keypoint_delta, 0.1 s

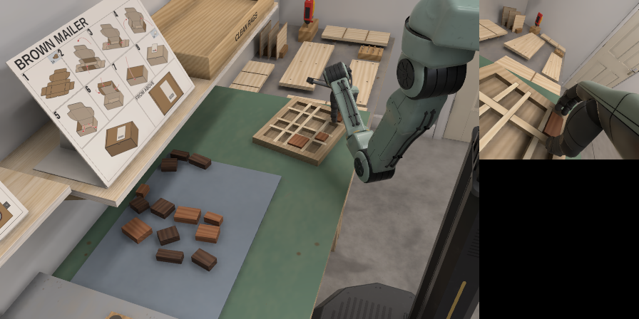R 344 1000 1475, 0 100 1, 55 0 83, 59, tips 19 17 148, 31 95 150, 8 95 150, -14 49 73. Base. Camera 1050, -2 64 77, 100 3 0

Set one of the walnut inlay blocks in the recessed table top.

R499494499505500508494500493t501506501i500495500m500495500r500499506 B500500500
